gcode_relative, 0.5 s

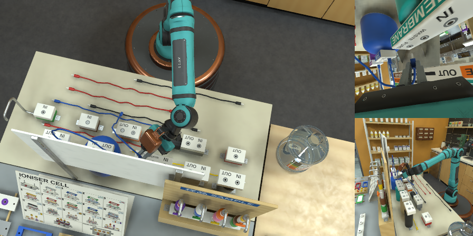R 815 214 1025, 77 -40 -49, 46 89 0, 12. Base. Camera 1116 418 2494, -32 -10 -94, -43 90 5

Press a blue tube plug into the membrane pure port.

G91 G1 X0.3 Y-0.7 Z-22.9 A-0.9 B-0.7 C0.0 S0.0
